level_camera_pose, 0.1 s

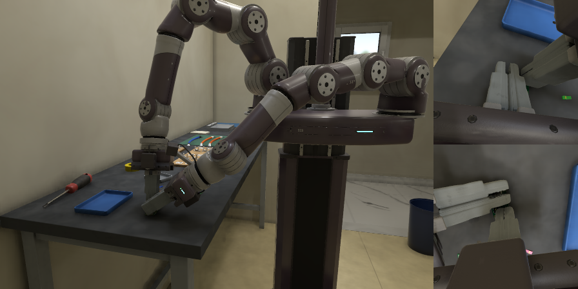R -161 279 679, -3 97 -26, -100 0 9, 0. L -158 281 643, -83 56 7, 8 -1 100, 5. Camera 304, 0 20 98, 100 0 0
R460570420497597474400500509000 L461570411417556507508499600005

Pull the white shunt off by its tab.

R460569420 L461570411417556507508499600000
